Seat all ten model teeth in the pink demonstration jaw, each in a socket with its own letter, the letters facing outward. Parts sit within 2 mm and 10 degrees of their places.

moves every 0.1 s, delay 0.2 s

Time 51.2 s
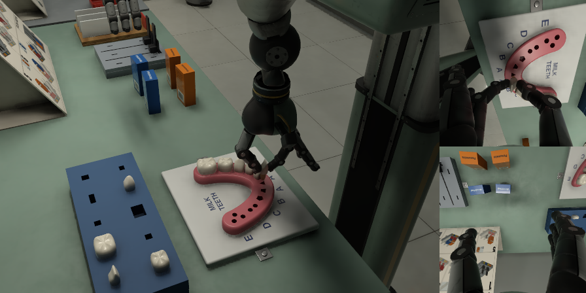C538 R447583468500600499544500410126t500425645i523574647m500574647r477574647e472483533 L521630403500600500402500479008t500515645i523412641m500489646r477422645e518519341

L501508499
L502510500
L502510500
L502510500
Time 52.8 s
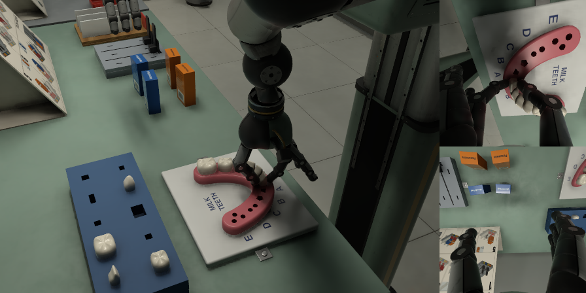C538 R447583468500600499544500410126t500425645i523574647m500574647r477574647e472483533 L521637403503600501402503479012t500517645i523412640m500487647r477422645e518525341

L501483500i500491494m500493500r500486492
L500477499t500504500i500489492r500481488e503479498
L497471495500499500500r500487491
L492469490500498500500i500494495r500489492
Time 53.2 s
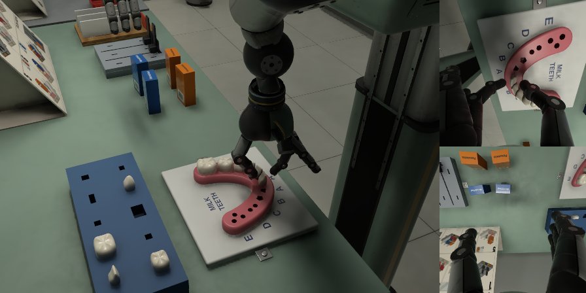C538 R447583468500600499544500410126t500425645i523574647m500574647r477574647e472483533 L521631403503600501402503479024t500522645i523406637m500480647r477413640e518522341

L481480480500497500500i500496496r500493495
L470492470500496501500
L462499462500496501500i500498498
L458501458500496501500r500498498e517494484
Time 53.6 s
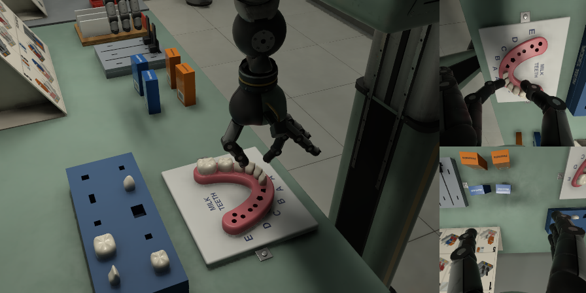C538 R447583469500600499544500410126t500425645i523574647m500574647r477574647e472483533 L515621397503600501403503476026t500523645i523400631m500479647r477398630e523512336

L457500457500496501500i500497498e513495489
L456499456499496501500i500496496
L457500458499496501500i500497497
L457500457499496501500
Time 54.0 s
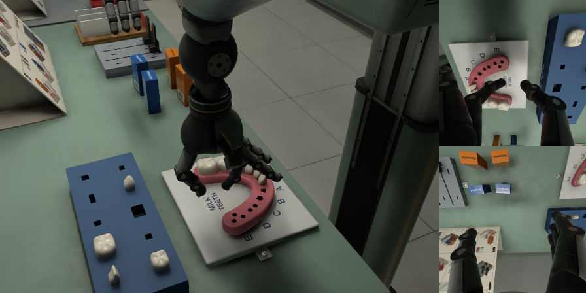C538 R447583468500600499544500410126t500425645i523574647m500574647r477574647e472483533 L496621378502600501405502470026t500523645i523399631m500479647r477399631e531509328

L456500457500496501500
L457500458500495501500e492503507
L461500461499495501500
L466499466499496502500
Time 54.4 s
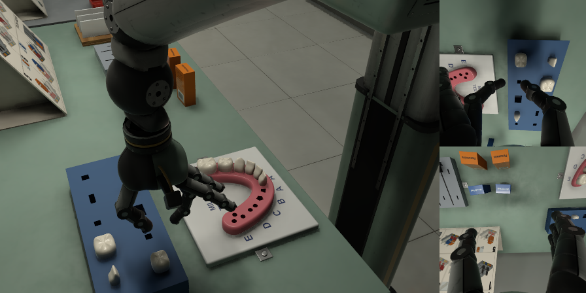C538 R447583468500600499544500410126t500425645i523574647m500574647r477574647e472483534 L477622359502600501407502464026t500523645i523397629m500479647r477399631e532511327

L477505477
L488512487499499501500
L496519495499499501500e495522501
L500522498
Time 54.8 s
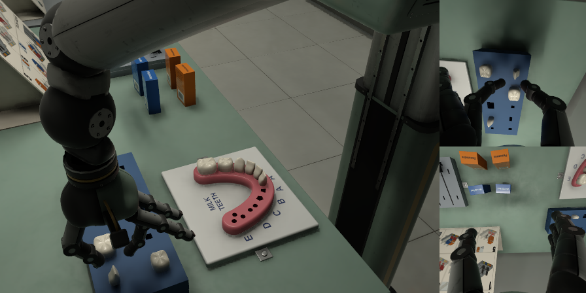C538 R447583468500600499544500410126t500425645i523574647m500574647r477574647e472483534 L464623346501600500409501459026t500523645i523397629m500479647r477399631e528513331

L502520499
L501512500
L501505501
hold
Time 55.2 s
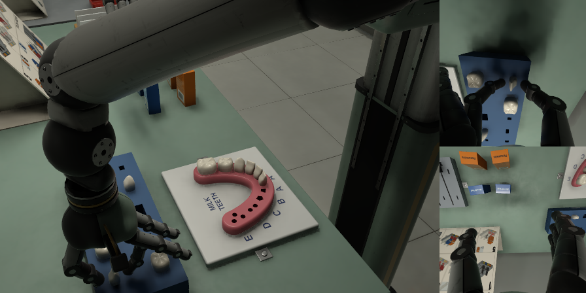C538 R447583468500600499544500410126t500425645i523574647m500574647r477574647e472483534 L463632345500600500409500459026t500523645i523397629m500479647r477399631e526521331

hold
hold
Lt500498500m500502500r500498498
L502500500t500495500m500506500
hold
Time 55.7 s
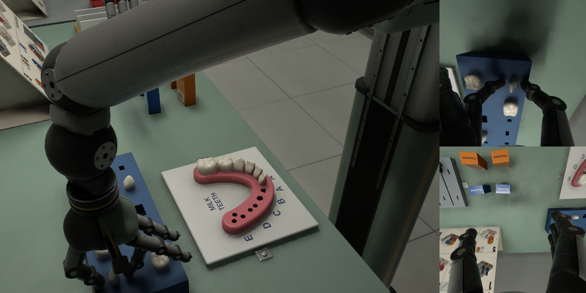C538 R447583468500600499544500410126t500425645i523574647m500574647r477574647e472483534 L463633346500600500409500459026t500523645i523397629m500479647r477399631e526522331

Lt500495500m500506500
Lt500495500m500506500
Lt500495500m500505500
Lt500495500
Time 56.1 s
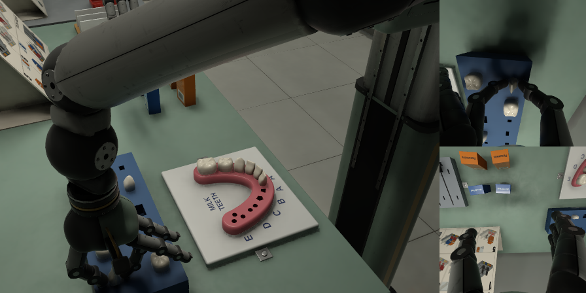C538 R447583468500600499544500410126t500425645i523574647m500574647r477574647e472483534 L463633346500600500409500459015t500518645i523397629m500486647r477400631e526522331

Lt500498499i500501501m500506498r500498498
L501499500t500495497i500505504m500512494r500501500
L501498500t500492496i500506505m500517492r500504503
L501494500t500491496i500506505m500515493r500506505
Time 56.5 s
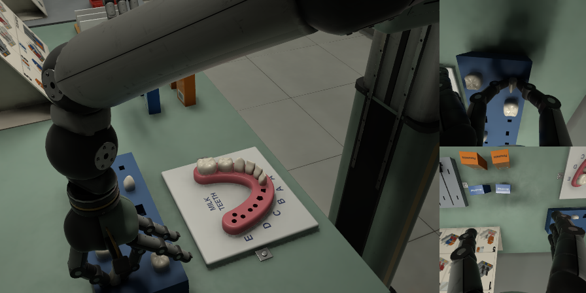C538 R447583468500600499544500410126t500425645i523574647m500574647r477574647e472483534 L463633346500600500409500459011t500516645i523398629m500487647r477400632e526522331

L501489500t500490496i500506505r500505504
L501482500i500506505r500503502
L502476500500501500500i500507505r500503502
L506473503500503500500i500507504
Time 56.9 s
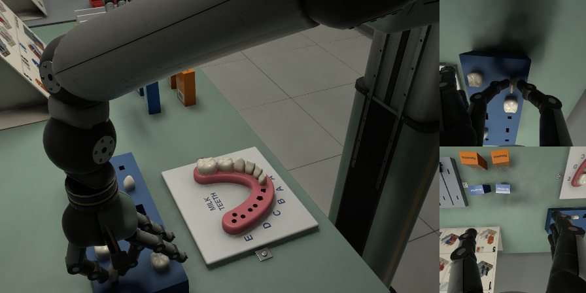C538 R447583468500600499544500410126t500425645i523574647m500574647r477574647e472483534 L463630346500600500409500459009t500516644i523405635m500489646r477408638e526521331

L511473509501505500500i500507504r500503502
L522482518500508500500i500507504
L533493527500510499500i500507504
L540499534500511499500e509494493
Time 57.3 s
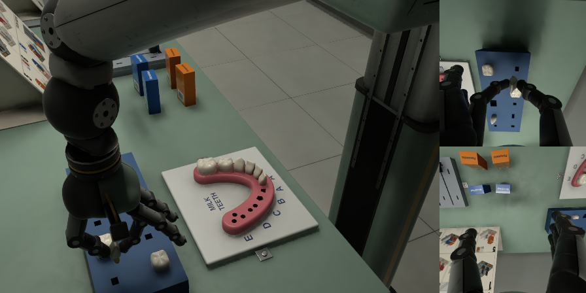C538 R447583468500600499544500410126t500425645i523574647m500574647r477574647e472483534 L466619349499600500407499464009t500516644i523413641m500489646r477411640e529514329

L544499537500511500500e509495493
L546499538500512500500i500503501e506495496
L547500539501512500500e502497500
L546501539501512499500
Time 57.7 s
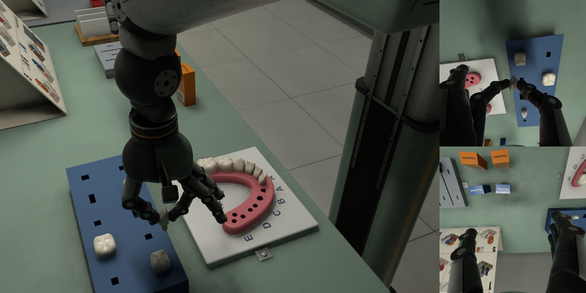C538 R447583468500600499544500410126t500425645i523574647m500574647r477574647e472483534 L483618364499600499402499480009t500516644i523419644m500489646r477413641e534510325

L546500540501512499500i500502501m500514494
L546500539500511500500
L545501538500511500500
L542501535500512499500e482501517
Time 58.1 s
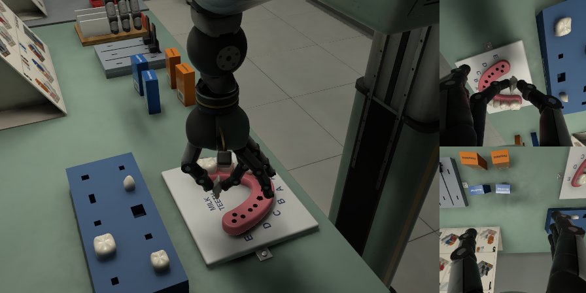C538 R447583468500600499544500410126t500425645i523574647m500574647r477574647e472483533 L502619381500600500400500498009t500516644i523422645m500489646r477413641e534509326

L537501530500511499500e481501520
L525507521501508500500e486508514
L515515512501505500500e490515508
L508520505e492517506
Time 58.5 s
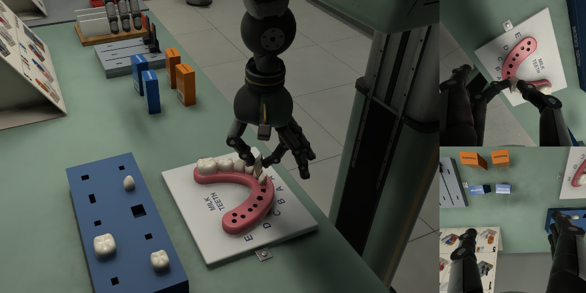C538 R447583468500600499544500410126t500425645i523574647m500574647r477574647e472483533 L519620396500600500401500515009t500515644i523423645m500489646r477413641e526510333

L503520501e495517503
L501514500
L502508500
L501503500
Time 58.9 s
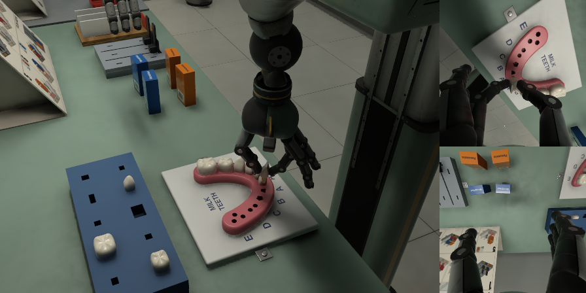C538 R447583468500600499544500410126t500425645i523574647m500574647r477574647e472483533 L521628398500600500402500517009t500515644i523423645m500489646r477413641e522517336

hold
hold
hold
L501501499500500499500
L501504499500500498500
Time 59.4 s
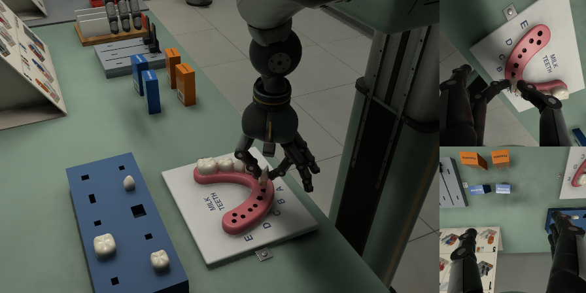C538 R447583468500600499544500410126t500425645i523574647m500574647r477574647e472483533 L521630398500600500402500517009t500515644i523423645m500489646r477413641e522519336

L501507499500500498500
L501508499
L501509500
L502510500
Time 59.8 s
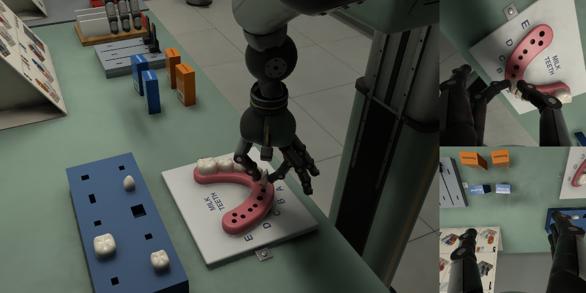C538 R447583468500600499544500410126t500425645i523574647m500574647r477574647e472483533 L521632398503600500402502517009t500515644i523423645m500489646r477413641e522520336

L502510500
L501508500
L501504500
hold
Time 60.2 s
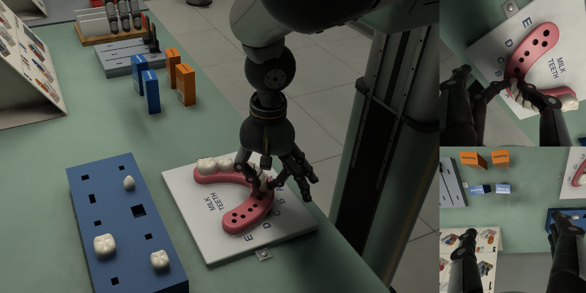C538 R447583468500600499544500410126t500425645i523574647m500574647r477574647e472483533 L521636398503600500402503517009t500515644i523423645m500489646r477413641e521524336

hold
Lt500493498m500511496
L501498499t500498499m500504499
Lt500501500m500499500
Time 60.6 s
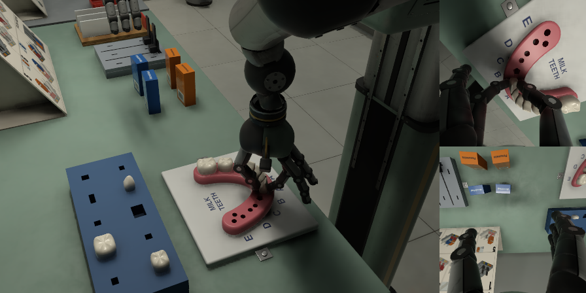C538 R447583468500600499544500410126t500425645i523574647m500574647r477574647e472483533 L521637398502600500402502518009t500515644i523423645m500489646r477413641e521525337

hold
Lt500501500
L501499500t500501500m500500499
L502495500t500503500m500497500
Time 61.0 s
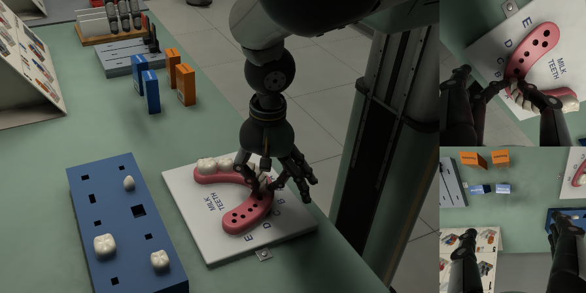C538 R447583468500600499544500410126t500425645i523574647m500574647r477574647e472483533 L521637398502600500402502517013t500517645i523423645m500487647r477413641e521525336

L502490500t500508500i500492496m500491500r500495497
L501483500t500508500i500485492m500491500r500492494
L500477500t500505500i500484491
L495470499499497500500t500501500i500485490r500492494
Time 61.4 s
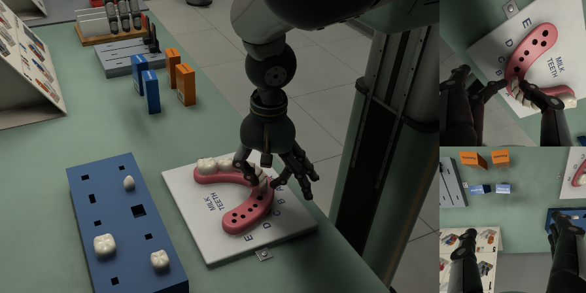C538 R447583468500600499544500410126t500425645i523574647m500574647r477574647e472483533 L521634398502600500402502517022t500521645i523419644m500482647r477411640e521523336

L488468499499494500500i500489491r500491493
L475479499500491500500i500492493e503481501
L462492499500488501500i500495496
L453499498500486501500r500498498
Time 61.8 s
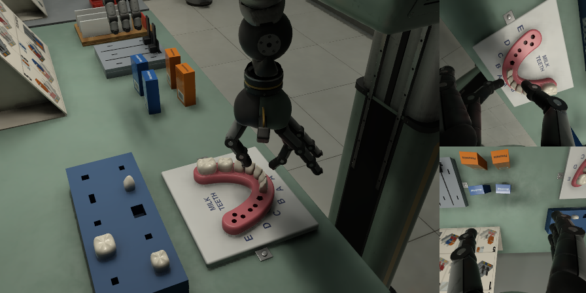C538 R447583468500600499544500410126t500425645i523574647m500574647r477574647e472483533 L517622398502600500401502511029t500524645i523402633m500477647r477400632e523514336

L448500498500486500500i500499499
L446500498500487501500
L446500498500487501500r500498498
L446500499500486501500i500499499e486504521
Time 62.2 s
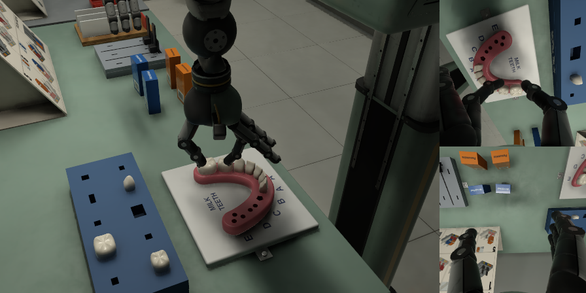C538 R447583468500600499544500410126t500425645i523574647m500574647r477574647e472483533 L495621397502600500400502491029t500524645i523398630m500477647r477399631e521513338

L447499499500486501500r500497497e486503522
L452499498500487502500
L458501498500487502500
L471506498499490501500
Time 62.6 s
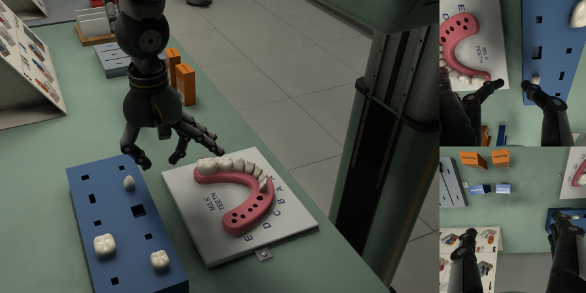C538 R447583468500600499544500410126t500425645i523574647m500574647r477574647e472483533 L471621396501600500404501471029t500524645i523398629m500477647r477399631e516514346

L484512499499494501500
L494519499
L499522500
L501518500
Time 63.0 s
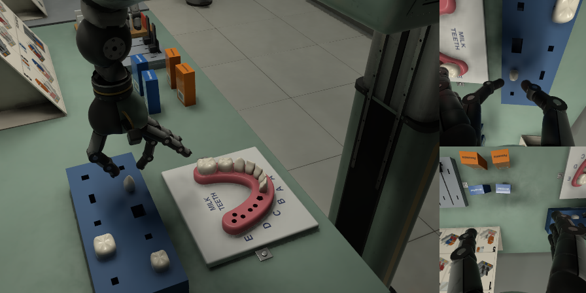C538 R447583468500600499544500410126t500425645i523574647m500574647r477574647e472483533 L460625395500600500409500459029t500524645i523398629m500477647r477400631e511518354

L502512499
hold
L502501500
hold
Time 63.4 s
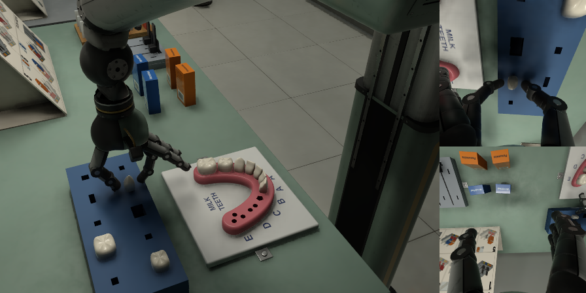C538 R447583468500600499544500410126t500425645i523574647m500574647r477574647e472483533 L459632395500600499409500459029t500524645i523398629m500477647r477400631e510524355

hold
L502500500t500498500m500502500r500498498
L502501499501500500500t500495500m500505500
L502501499t500492500m500508500
Lt500495500m500505500
Lt500495500m500505500
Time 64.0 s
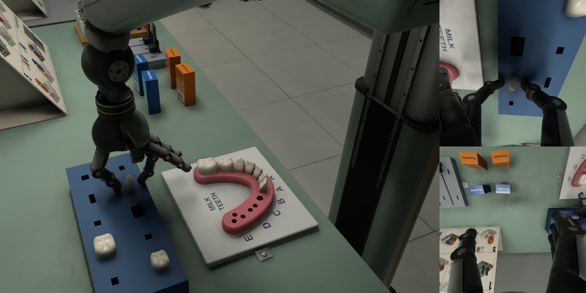C538 R447583468500600499544500410126t500425645i523574647m500574647r477574647e472483533 L460633395500600500409500459026t500522645i523398629m500479647r477400632e510524354

Lt500499500m500501500
Lt500496499i500502502m500506498r500498498
Lt500493497i500505504m500511495r500501501
L501497500t500491496i500506505m500514494r500504504
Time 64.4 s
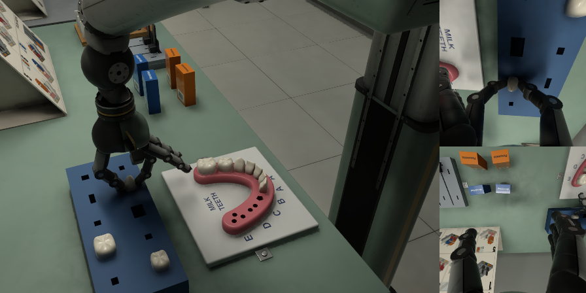C538 R447583468500600499544500410126t500425645i523574647m500574647r477574647e472483533 L460633395500600500409500459016t500518645i523398629m500484647r477400632e510525354

L501493500i500506505r500506505
L501489500t500491497i500506505m500513495r500507505
L502482499i500507505r500506504
L503476499i500507505r500505503
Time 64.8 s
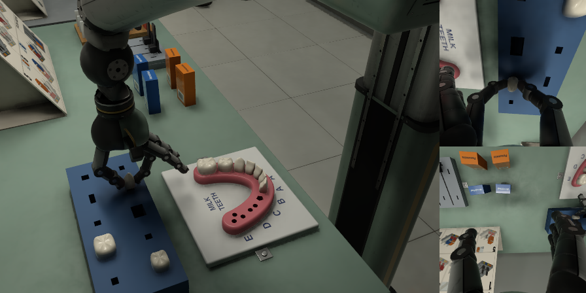C538 R447583468500600499544500410126t500425645i523574647m500574647r477574647e472483533 L460631395500600500409500459013t500516644i523404634m500486646r477405636e510524354

L507472498500503500500i500507504r500505503
L514473499500508500500i500507504r500506503e506478493
L527482498500514500500i500507504r500506503
L539493497500519500500i500507504r500505503
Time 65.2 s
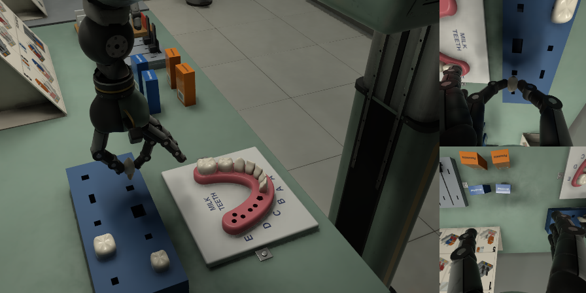C538 R447583468500600499544500410126t500425645i523574647m500574647r477574647e472483533 L461621395500600500408500462013t500516645i523412640m500486646r477412640e512518352

L548499497500520500500i500507503r500505503
L553500497500520500500
L554500496500521500500
L554501497500521499500
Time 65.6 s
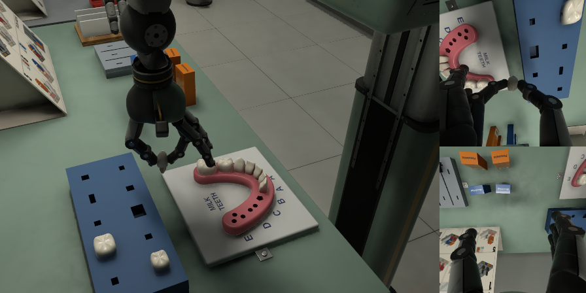C538 R447583468500600499544500410126t500425645i523574647m500574647r477574647e472483533 L479618395499600500401499489013t500516645i523421644m500486646r477419644e517511344

L555501497500520499500e513495484
L554501497500520499500e512494486
L550500497500520500500e510496490
L544502497500520500500e508499490
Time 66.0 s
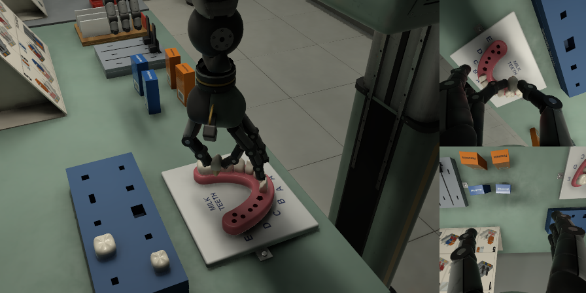C538 R447583468500600499544500410126t500425645i523574647m500574647r477574647e472483534 L502619394500600500402500520013t500516645i523422645m500486646r477420645e524509336

L531507498501515499500
L519515499500508499500
L510520499
L503520500500501500500
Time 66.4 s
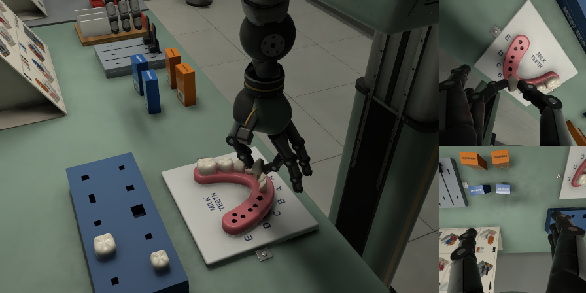C538 R447583468500600499544500410126t500425645i523574647m500574647r477574647e472483533 L518621393500600500410500544013t500516645i523422645m500486646r477420645e527509332

L501514500
L501507500
hold
hold
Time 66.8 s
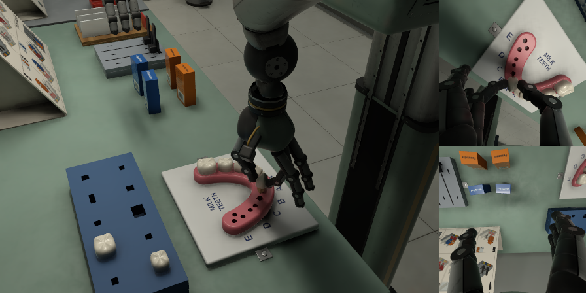C538 R446583468500600499544500410126t500425645i523574647m500574647r477574647e472483533 L519629393500600500411500545013t500516645i523422645m500486646r477420645e525516332

L501500500
hold
hold
hold
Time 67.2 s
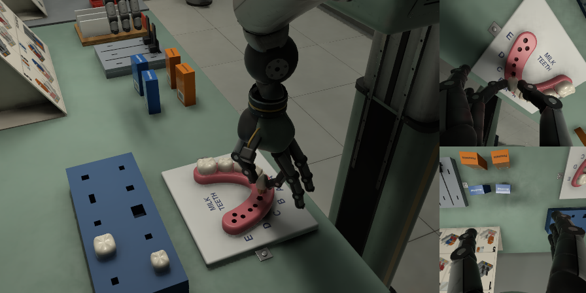C538 R447583468500600499544500410126t500425645i523574647m500574647r477574647e472483533 L519629393500600500411500545013t500516645i523422645m500486646r477420645e525516332

L501501499500501499500
L500504499499501498500
L500507500
L501508500
L502510500
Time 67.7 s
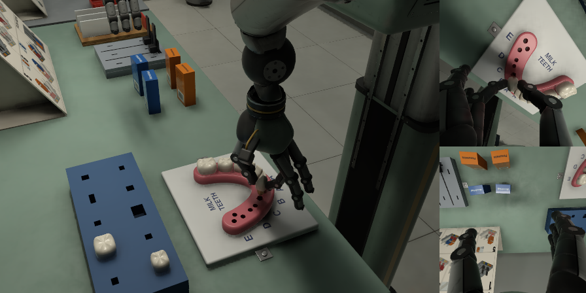C538 R447583468500600499544500410126t500425645i523574647m500574647r477574647e472483533 L519630393502600499411502546013t500516645i523422645m500486646r477420645e525517333

L501510500
L501509500
L502508500
hold
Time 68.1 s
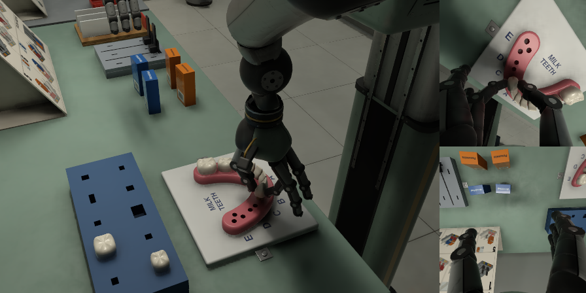C538 R447583468500600499544500410126t500425645i523574647m500574647r477574647e472483533 L519635393502600499411502546013t500516645i523422645m500486646r477420645e524521334

L501501500
hold
hold
Lt500493498m500510497
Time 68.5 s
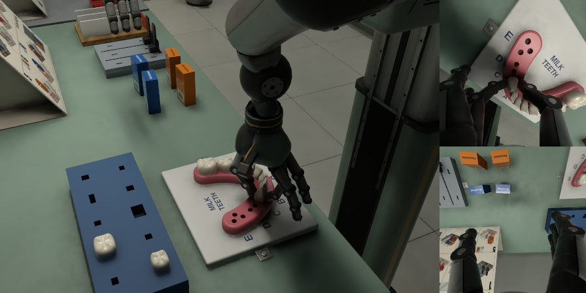C538 R447583468500600499544500410126t500425645i523574647m500574647r477574647e472483533 L519637393502600499411502546013t500516645i523422645m500485646r477420645e523523334

L501498500t500498499m500503499
Lt500501500m500499500
hold
Lt500501500
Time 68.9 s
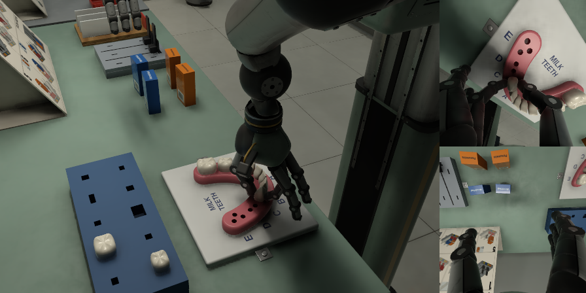C538 R447583468500600499544500410126t500425645i523574647m500574647r477574647e472483533 L519637393502600499411502546014t500517645i523422645m500485646r477420645e523522334

L501498499t500501500m500500499
L501495499t500504500i500498499m500497500r500499499
L502490500t500508500i500491496m500492500r500491495
L502483500t500509500i500487493m500492500r500486492e502483499
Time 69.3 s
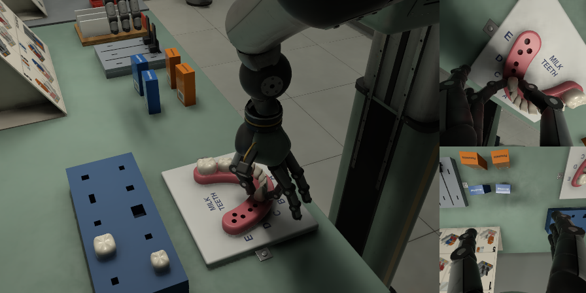C538 R447583468500600499544500410126t500425645i523574647m500574647r477574647e472483533 L519636393502600499411502546017t500518645i523422645m500483646r477420645e523522334

L500477499t500506500i500486492m500494500r500484489
L496471496500496500500i500487491r500487490
L492469491500491500500i500489492r500491493
L484479482500486500500i500491493r500493495
